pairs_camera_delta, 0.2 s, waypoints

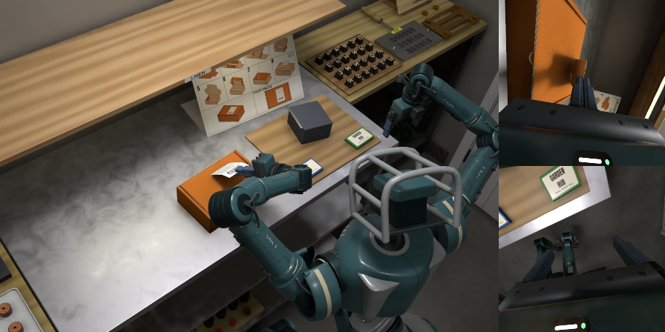R 481 -122 1745, -7 65 75, 87 -33 37, 110. L -26 15 1611, -79 -9 61, -26 -85 -46, 0. Base. Camera 1377, 7 -65 -75

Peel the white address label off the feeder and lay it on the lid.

R: position x=+0 y=+0 z=+0 | L: position x=+0 y=+0 z=+1 rotation rx=-0.1 ry=-0.1 rz=-0.1 grip=-1 | base forward=+0 left=+0 turn_left=+0.0
